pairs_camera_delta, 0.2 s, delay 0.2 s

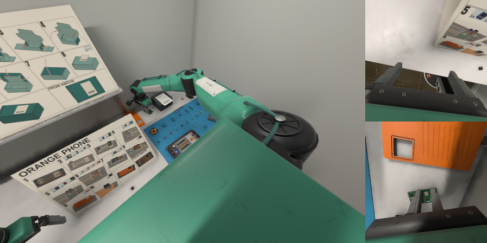R -272 -80 901, 0 60 80, -87 -40 30, 21. L -456 369 390, 0 60 80, 73 -54 41, 110. Base. Head -42 53. Camera 688, 0 -60 -80

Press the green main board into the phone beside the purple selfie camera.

R: position x=+0 y=+0 z=+0 rotation rx=+0.0 ry=-0.3 rz=+0.2 grip=-21 | L: position x=+0 y=+0 z=+0 rotation rx=+0.0 ry=-0.1 rz=+0.0
